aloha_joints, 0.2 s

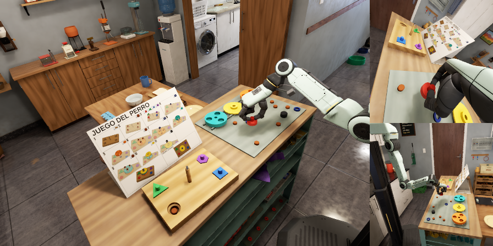R joints 33 3 110 34 -91 -54, 513 -129 994, 4 2 -100, 88 47 4, 4, tips 22 39 128, 24 70 131, 8 54 76, -13 52 68. Torso joints 809. Base. Camera 388 665 1590, 42 -69 -59, -89 -43 -13
[0.569, 0.047, 1.927, 0.587, -1.586, -0.936, 0.04, 0.022, 0.039, 0.128, 0.024, 0.070, 0.131, 0.008, 0.054, 0.076, -0.013, 0.052, 0.068, 0.809, 0.000, 0.000, 0.000]

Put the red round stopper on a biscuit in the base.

[0.416, 0.032, 1.979, 0.536, -1.545, -0.799, 0.00, 0.023, 0.045, 0.126, 0.025, 0.063, 0.128, 0.008, 0.053, 0.077, -0.013, 0.052, 0.068, 0.809, 0.000, 0.000, 0.000]
